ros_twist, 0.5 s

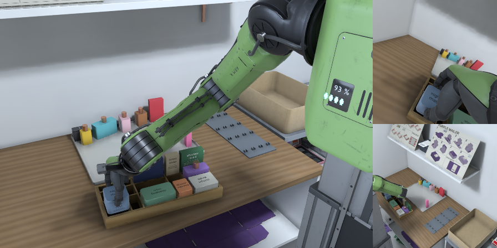R 286 -455 85, 13 -8 -99, -19 -98 6, 50, tips 17 12 124, 21 77 125, 4 77 125, -10 40 66. Base. Camera 548 198 662, -52 -70 -48, -81 59 2

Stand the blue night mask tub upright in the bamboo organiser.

twist: {linear: {x: 0.000, y: -0.002, z: -0.011}, angular: {x: 0.00, y: 0.00, z: -0.01}}
gripper: {position: 0.035}
thumb: {thumb_x: 0.000, thumb_y: 0.000, thumb_z: 0.000}
index: {index_x: 0.000, index_y: 0.000, index_z: 0.000}
middle: {middle_x: 0.000, middle_y: 0.000, middle_z: 0.000}
ring: {ring_x: 0.000, ring_y: 0.000, ring_z: 0.000}
cmd_vel: {linear: {x: 0.000, y: 0.000}, angular: {z: 0.000}}
